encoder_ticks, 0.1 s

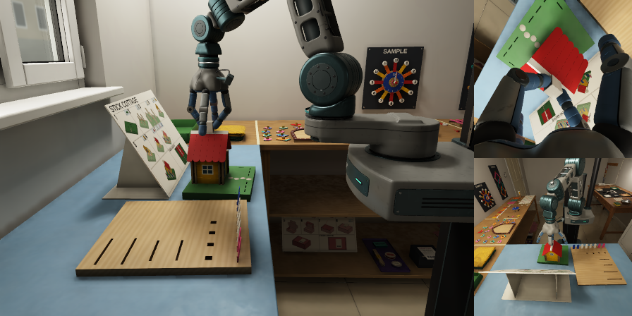R joints 6 25 13 110 -1 55 -28, 535 -203 193, 3 -1 -100, 100 -4 3, 18, tips 0 -18 156, 97 0 156, 0 19 157, -99 0 156. Torso joints 580. Base. Camera 376 774 382, 8 -95 -29, -100 -8 -1
2121,2329,2193,3302,2041,2678,1724,18,0,-18,156,97,0,156,0,19,157,-99,0,156,580,0,0,2048

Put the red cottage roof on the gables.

2120,2330,2196,3310,2042,2664,1724,3,0,-1,147,97,0,156,0,-11,139,-98,0,156,580,0,0,2048
